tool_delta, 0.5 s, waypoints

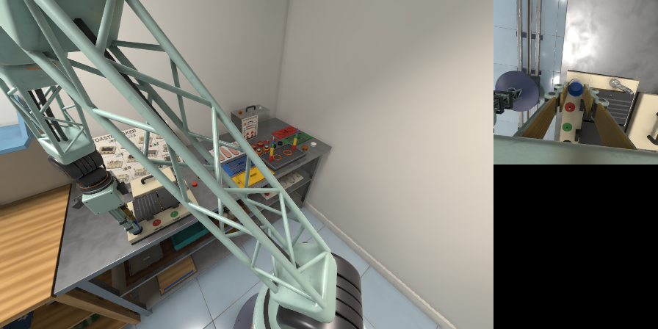R -487 636 370, 0 100 0, -56 0 83, 38. Base. Camera 743, 0 64 76, 100 0 0

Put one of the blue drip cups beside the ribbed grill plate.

R501499504500500500497 B500500500
